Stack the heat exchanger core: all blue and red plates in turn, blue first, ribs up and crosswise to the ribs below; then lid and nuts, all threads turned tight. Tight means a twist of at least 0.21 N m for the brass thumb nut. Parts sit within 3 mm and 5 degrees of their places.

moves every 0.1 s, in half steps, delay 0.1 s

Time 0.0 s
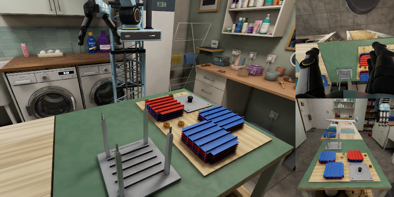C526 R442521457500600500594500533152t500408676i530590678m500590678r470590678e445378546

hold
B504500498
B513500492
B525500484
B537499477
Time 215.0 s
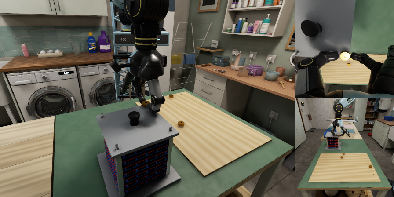C526 R500560359500600500456500590033t500471658i530624657m500527660r470624657e439427435

Rt500505500m500495500
Rm500495500
Rm500495500
Rt500498500m500499500
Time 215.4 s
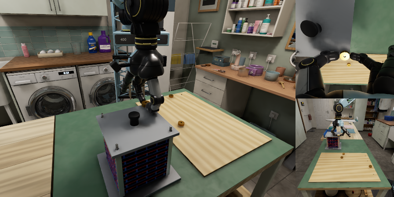C526 R499560359500600500456500590026t500474658i530624657m500524660r470624657e439427435

Rt500500499i500499502m500496498r500499501
Rt500503498i500494505m500493496r500493506
Rt500505498i500493506m500490495
R501500498500504500500i500489509m500491496r500492506
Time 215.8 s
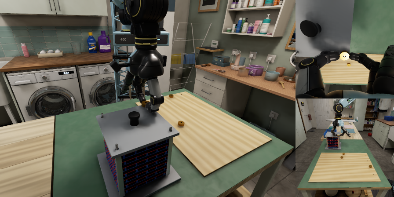C526 R499560359500600500456500590024t500474657i530620661m500522660r470621660e439427435

R501498498500528500500t500505498i500493505m500490496r500492506
R501498498500556500500i500495503r500492506
R503500500500578500500r500492505
R502498501500588500500i500501499r500492505
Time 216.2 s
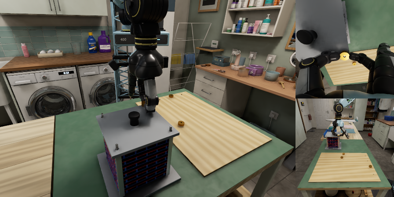C526 R500560359500600500483500599023t500475657i530606672m500521660r470611668e442425435

R502498501500590500500r500492505e535478504
R500500500502592501500r500492505
R501498498502594501500
R501498498500594500500
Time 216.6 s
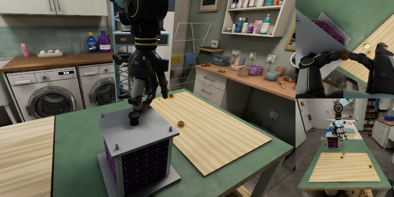C526 R500560359500600500551500586023t500475657i530603673m500521660r470602674e449420436

R500498500499594502500
R499500502502594501500
R500500500502596501500
R500498500499596502500
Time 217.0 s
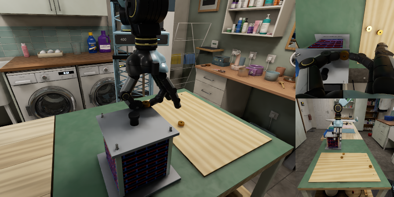C526 R500560359500600500595499531022t500475657i530603673m500520659r470600675e459416437

R500498500499596502500
R500498500500590500500
R500500500500556500500t500506498i500505497r500499500
R499500502500520500500
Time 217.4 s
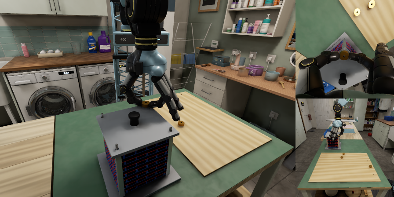C526 R500560359500600500593500465022t500475657i530603673m500520659r470599675e469412438

hold
Rt500506498r500498501
Rt500504498m500493497
R502498501500494500500t500501499i500499500m500497499r500499500
R502498501500488500500t500499500i500499501m500500501r500501499
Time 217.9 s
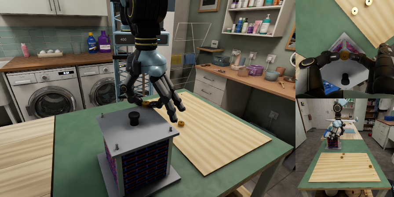C526 R500560359500600500592500461022t500475657i530608670m500520659r470598675e471412439

R502500501500472500500m500501500
R502500501500454500500t500499500
R499500502500430500500m500501499
R500500500500410500500t500497499m500503499
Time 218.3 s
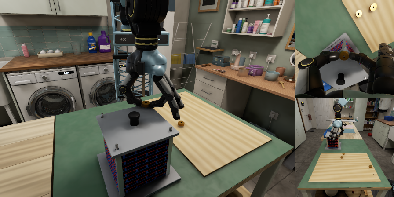C526 R500560359500600500598500481026t500473657i530607671m500522660r470598675e468413438

R498500499500402500500t500496500m500504500
R498500499500404500500m500503500
R499500502500404500500t500499500i500505497m500502500r500508496
R500500500500404497500t500501500i500510492m500502500r500517490e446522495
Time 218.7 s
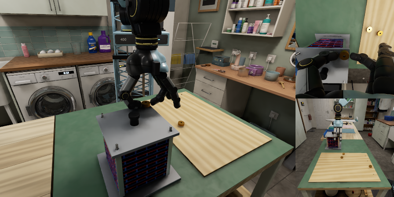C526 R500560359500600500587500550032t500470657i530607671m500525660r470598675e459416437

R500500500500406497500i500508494r500519488
R498500499500408500500t500501501i500513490r500515489
R500500500500408500500r500510492
R502500501500408500500r500507494
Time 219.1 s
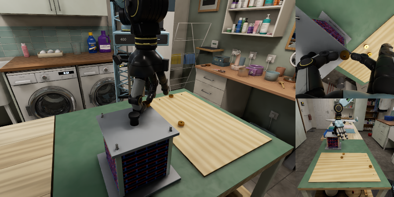C526 R500560359500600500532500595033t500471657i530614666m500527660r470617663e448421436

R498500499498408499500
R498500499500414497500i500505496e458530496
R500500500500444500500
R500500500500480500500r500501499
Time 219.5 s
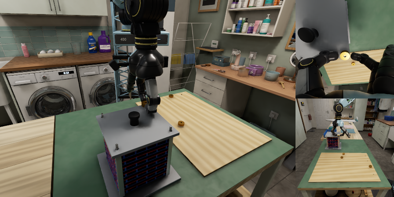C526 R500560359500600500464500593033t500471658i530622660m500527660r470624658e440427435

Ri500501499
hold
Rt500501500m500499500
Rt500505500m500496500
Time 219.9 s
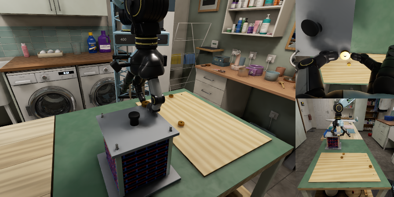C526 R500560359500600500456500590033t500471658i530625657m500527660r470624657e439428435

hold
Rt500504500m500496500
Rt500503500m500496500
Rt500503500m500501500
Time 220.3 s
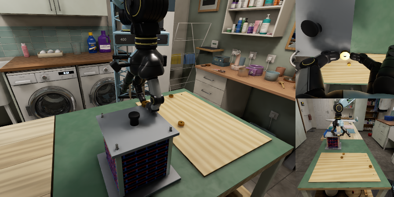C526 R500560359500600500456500590025t500475658i530625657m500523660r470624657e439428435

Rt500500499m500496499r500500501
Rt500507496i500496504m500485493r500496504
Rt500513492i500493506m500475486r500493506
R500500500t500515491i500493506m500473484r500493506
R500500500500504500500t500517491i500492506m500473484r500492506
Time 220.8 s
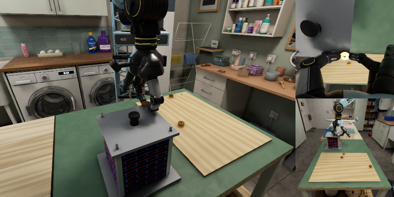C526 R500560359500600500456500590020t500477657i530620661m500520659r470620661e439428435

R500498500500528500500i500492506m500473485r500492506
R500498500500556500500i500492506r500492506
R500498500500572500500i500492505r500492505
R502498501500574500500i500492505r500492505
